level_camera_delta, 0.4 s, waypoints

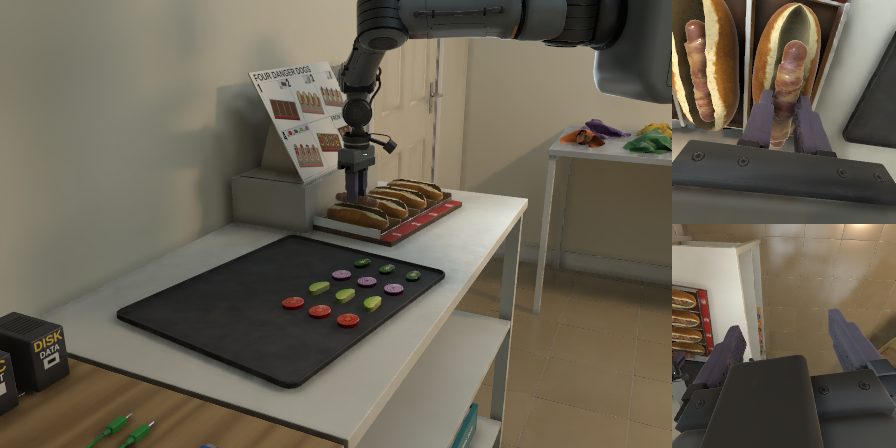R 719 6 1696, 0 100 0, 97 0 -24, 94. L 49 435 1512, 0 100 0, -58 0 -81, 26. Base. Camera 529, 0 32 95, 100 0 0

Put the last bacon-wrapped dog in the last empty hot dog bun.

R500500500 L499511500497500496498 B500500500
